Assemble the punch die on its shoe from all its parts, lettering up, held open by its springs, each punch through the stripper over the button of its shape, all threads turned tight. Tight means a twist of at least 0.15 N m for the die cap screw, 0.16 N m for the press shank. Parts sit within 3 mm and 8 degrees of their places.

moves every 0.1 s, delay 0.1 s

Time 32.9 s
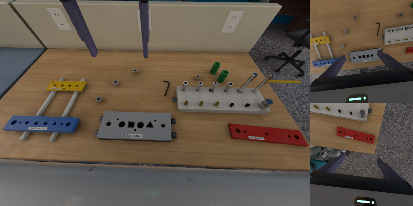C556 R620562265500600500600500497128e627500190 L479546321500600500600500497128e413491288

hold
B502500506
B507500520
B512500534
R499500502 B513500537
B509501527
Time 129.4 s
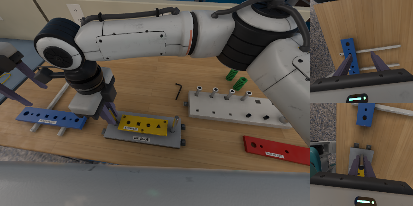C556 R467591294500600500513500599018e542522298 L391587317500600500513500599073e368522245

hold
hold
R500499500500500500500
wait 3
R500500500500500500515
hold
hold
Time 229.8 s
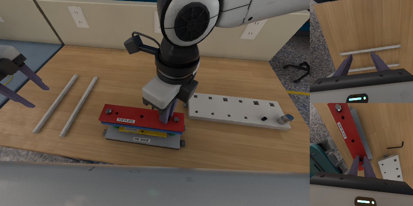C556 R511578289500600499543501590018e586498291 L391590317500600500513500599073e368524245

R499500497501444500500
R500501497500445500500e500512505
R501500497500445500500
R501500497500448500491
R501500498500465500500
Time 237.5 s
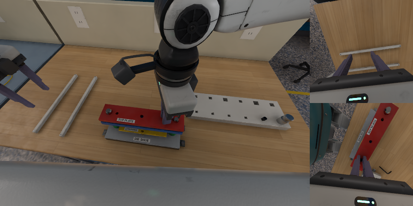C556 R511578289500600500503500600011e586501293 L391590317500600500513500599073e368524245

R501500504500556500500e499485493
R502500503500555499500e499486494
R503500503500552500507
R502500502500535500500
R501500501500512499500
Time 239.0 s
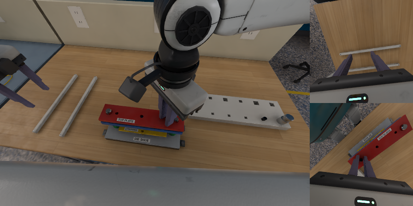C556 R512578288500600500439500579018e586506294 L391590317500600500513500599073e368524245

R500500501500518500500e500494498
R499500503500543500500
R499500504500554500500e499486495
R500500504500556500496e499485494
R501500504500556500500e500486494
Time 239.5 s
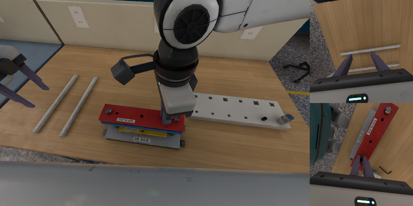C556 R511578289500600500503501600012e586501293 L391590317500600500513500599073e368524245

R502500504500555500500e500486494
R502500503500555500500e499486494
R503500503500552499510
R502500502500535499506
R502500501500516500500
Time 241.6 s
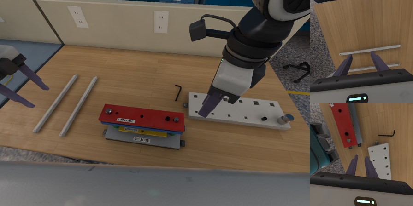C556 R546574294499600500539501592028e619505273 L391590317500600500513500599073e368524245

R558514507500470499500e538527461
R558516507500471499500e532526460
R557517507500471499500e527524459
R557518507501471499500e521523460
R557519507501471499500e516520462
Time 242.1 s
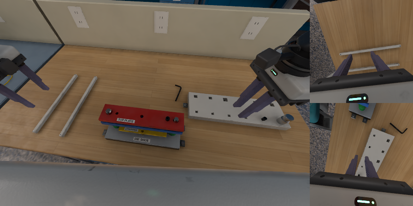C556 R578583298499600500484500599028e636520250 L391590317500600500513500599073e368524245

R557520507500471499500
R556520507500471499500
R554520507501473499500
R543522505501478499500
R530523504501485499500
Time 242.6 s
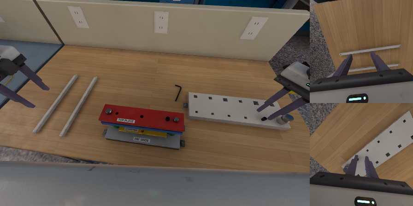C556 R605593301499600500441500581028e640527236 L391590317500600500513500599073e368524245

R516521503501492499500
R505517501500497499500
R501509500
hold
R499500500
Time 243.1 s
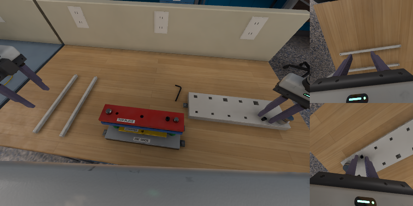C556 R611601302500600500432500574028e641529233 L391590317500600500513500599073e368524245

hold
R500500501500500500472
R500500501
hold
hold
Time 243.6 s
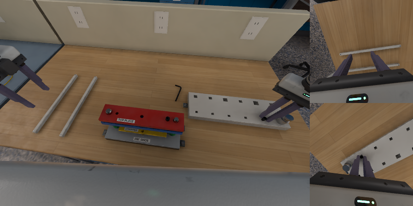C556 R611601302500600500432500574012e641529233 L391590317500600500513500599073e368524245

hold
hold
R500489500
R498478500
R491473499
R482472499
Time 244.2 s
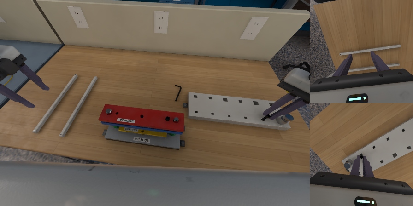C556 R610595302500600500433500574012e641528233 L391590317500600500513500599073e368524245

R466476499
R451481498e495488525
R444482498e491483533
R442482497e488480536
R441483497
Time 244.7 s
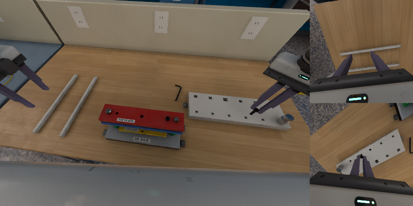C556 R583582301501600500432501574012e637520249 L391590317500600500513500599073e368524245

R441483498
R441483498
R441483498e468475541
R441482498
R441482498
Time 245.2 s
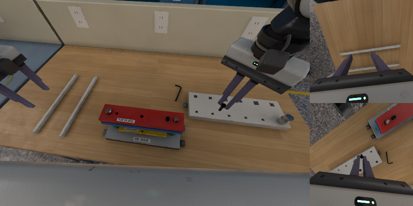C556 R551572299501600500432501574012e620507272 L391590317500600500513500599073e368524245

R441484497
R440486497e451480530
R439488498e448480525
R440490498e445485522
R440493498e444489518
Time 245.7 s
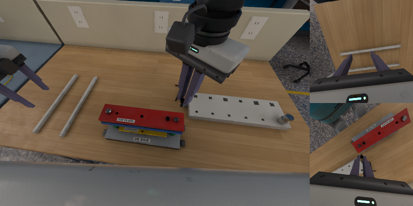C556 R517564297501600499433501574012e591496288 L391590317500600500513500599073e368524245

R439496498e443492514
R438498497e442495510
R439500497e442498505
R444501498e446501501
R452502499e454503499
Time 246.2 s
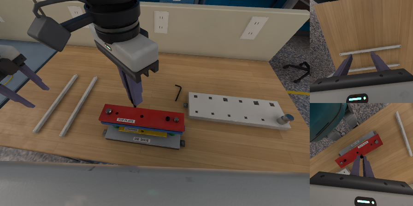C556 R484563295501600499433501574012e559494293 L391590317500600500513500599073e368524245

R468509500e470506500
R484517501e485509502
R494516502e495507502
R499511501
hold
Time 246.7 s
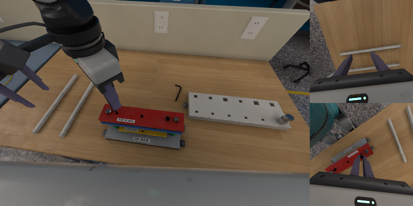C556 R474569295500600500433500574012e549497293 L391590317500600500513500599073e368524245

hold
R501500501
hold
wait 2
R500502501
R500504501
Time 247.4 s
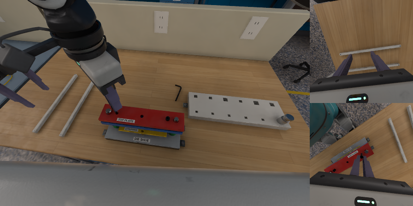C556 R475570295500600500432500574012e550497293 L391590317500600500513500599073e368524245

R500506500
R500507500
R500509500
R500510500
R500510500
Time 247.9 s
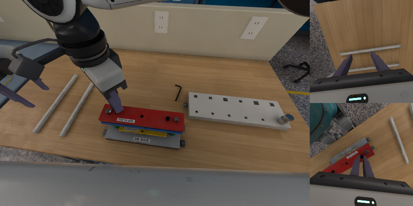C556 R475575295500600500432500574012e549500294 L391590317500600500513500599073e368524245

R500509500
R500506500
hold
hold
R500501499500523500506e500492497
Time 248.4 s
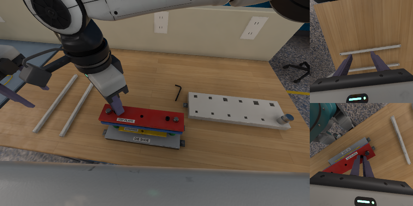C556 R475577295500600500432500574012e549501295 L391590317500600500513500599073e368524245

R501500497500547500500
R501500497500555500500e498484492
R500500497500555500500
R499500497500555500500
R498500497500556500500e495484490
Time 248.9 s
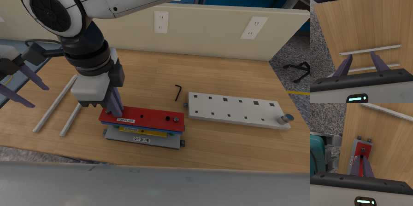C556 R475577294500600500524500597012e549493291 L391590317500600500513500599073e368524245

R498500498500556500500
R498500498500552500510e492483488
R498500500500535500506
R499500501500512500500
R501500502500482500500
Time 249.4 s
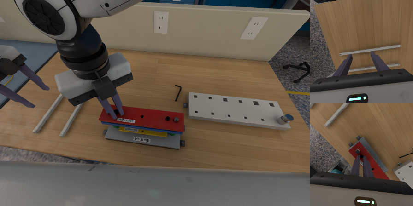C556 R474578293500600500583500556022e546487286 L391590317500600500513500599073e368524245

R502500502500457500500e506513509
R502500503500446500500
R502500504501444500500e505515510
R501500504501445500500e504514509
R500500503500445500500e502515508
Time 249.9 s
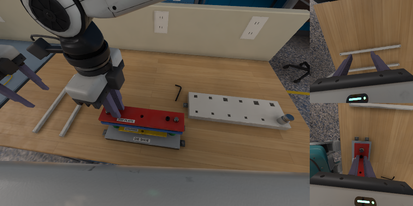C556 R475577294500600500502500600018e549495292 L391590317500600500513500599073e368524245

R499500503500445500500
R498500503500448500491e500513506
R498500502500465500500
R499500500500488500500
R501501498500518500500
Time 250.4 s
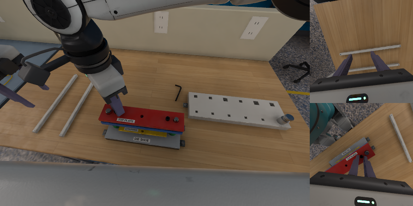C556 R475577295500600500435500576012e549501294 L391590317500600500513500599073e368524245

R501500498500543500500e500488495
R501500497500554500500
R500500497500555500500e497484492
R500500497500555500500
R499500497500555500500e495483489
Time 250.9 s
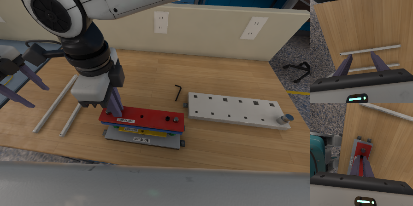C556 R475578294500600500524500597012e549493291 L391590317500600500513500599073e368524245

R498500497500556500500
R498500498500552500510
R499500499500535500506
R500500500500512499500e497495496
R501500502500482500500
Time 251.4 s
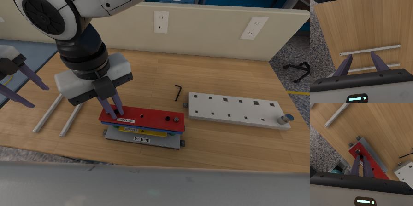C556 R474577292500600500583500556012e546487286 L391590317500600500513500599073e368524245

R502500503500457500500e506512509
R502501503500446500500
R501500503500444500500e505516510
R501500503500445500500
R500500503500445500500e502514508
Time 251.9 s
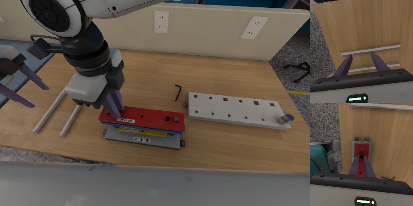C556 R475577294500600500502500600018e549495292 L391590317500600500513500599073e368524245

R499500503500445500500
R499500503501448500491
R499500502501465500500e500507503
R499500501500488500500
R500500499500518500500
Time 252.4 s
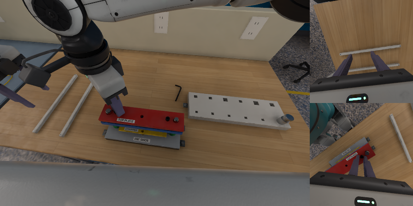C556 R475578295500600500435500576012e549501295 L391590317500600500513500599073e368524245

R501500498500543500500e500489495
R501500497500554500500
R500500497500556500496e498484492
R500500497500556500500
R499500497500555500500e495483489
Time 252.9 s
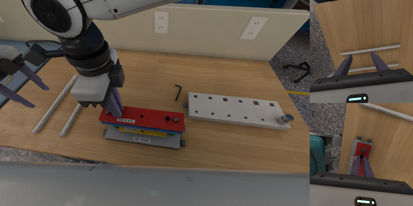C556 R475578294500600500524500597012e549494291 L391590317500600500513500599073e368524245

R498500497500555500500
R498500498500552500510
R499500499500535500506e494489492
R500500500500512500500
R501500502500482500500
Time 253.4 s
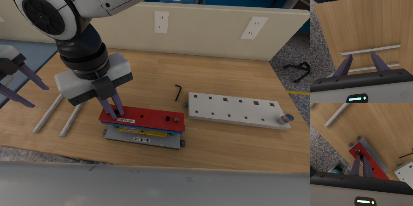C556 R475578292500600500583500556022e546487287 L391590317500600500513500599073e368524245

R502500503500457500500e505513510
R502500503500446500500
R501500503500444500500e505516510
R500501503500445500500
R500500503501445500500e502515508
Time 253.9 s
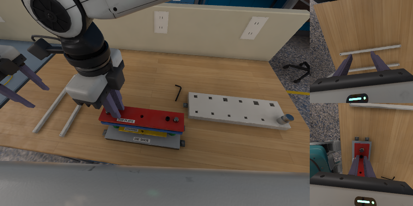C556 R475578294500600499502501600018e549496292 L391590317500600500513500599073e368524245

R499500503501445500500
R499500503500448500491e500512505
R499500502500465500500
R499500501500488500500
R500500499500518500500
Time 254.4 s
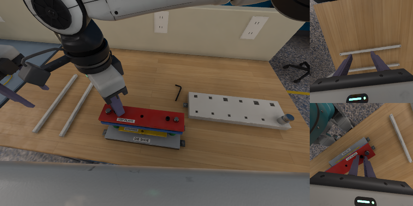C556 R475577295500600500435500576018e549501295 L391590317500600500513500599073e368524245

R502501497500543500500e499488495
R501500497500554500500
R500500497500555500500
R500500497500555500497e496484491
R499500497500556500497
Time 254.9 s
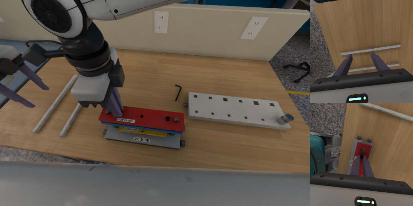C556 R475578294500600500513500599012e549496292 L391590317500600500513500599073e368524245

R498500497500556499497e493483489
R498500498500552500506
R499500499500534500500
R500500500500516500500
hold
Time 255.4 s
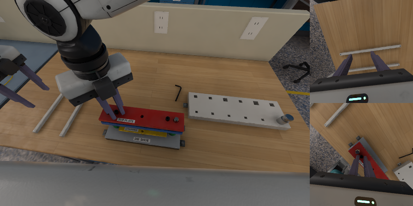C556 R475578293500600500584500554018e546488287 L391590317500600500513500599073e368524245

R500500500500501500500
hold
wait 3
R501500500500476500500e502504503
R502500502500453500500
R502500503500446500500e506516511
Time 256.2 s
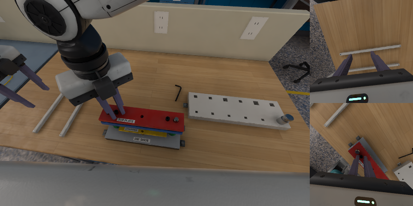C556 R475578293500600500568500573018e548491289 L391590317500600500513500599073e368524245

R501500504500445500500
R500500504500444500500e503515508
R500500504500445500500e502513507
R499500503501445500500e501514507
R499500503501448500491
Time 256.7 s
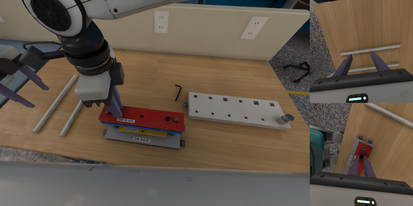C556 R475578294500600499481501598018e549497293 L391590317500600500513500599073e368524245

R499501502500465500500
R499500501500488500500
R501500499500518500500e499493497
R501500498500543500500
R501500497500554500496e499484493
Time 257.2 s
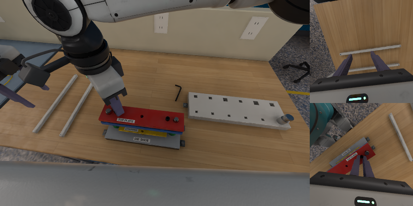C556 R475578295500600500444500583012e549501294 L391590317500600500513500599073e368524245

R501500497500556500500
R500500497500555500500e496484491
R499500497500555500500
R498500497500556500500e493484489
R498500498500552500510
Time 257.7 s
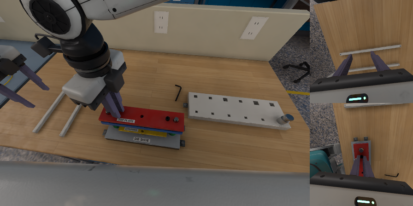C556 R475578293500600500553500585012e547490289 L391590317500600500513500599073e368524245

R499500499500535500506
R500500500500512500500
R501500502500482500500e501504503
R502500502500457500500
R502500503500446500500e506515510
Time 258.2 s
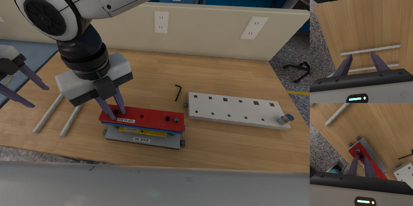C556 R475578293500600500575500566022e547489288 L391590317500600500513500599073e368524245

R501500503500444500500
R500500503500445500500e503515509
R500501503500445500500
R499500504501444500500e501514507
R499500503501448500491e500512505
